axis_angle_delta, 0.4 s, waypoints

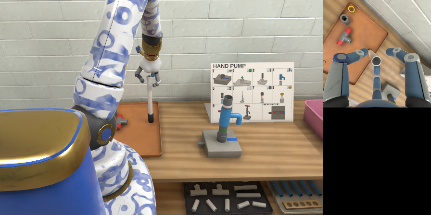R 579 -122 1001, 42 7 -90, 13 -99 -2, 49, tips 0 -32 146, 28 16 146, -29 16 146. Base. Camera -340 -145 1442, 84 -3 -54, -4 -100 -1

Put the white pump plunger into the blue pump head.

position: 0.1 0.2 0.9; rotation: -0.17 0.99 -0.02 18.2; gripper: 5.0; thumb: 0.0 0.0 0.0; index: 0.0 0.0 0.0; middle: 0.0 0.0 0.0
base: 0.0 0.0 0.0
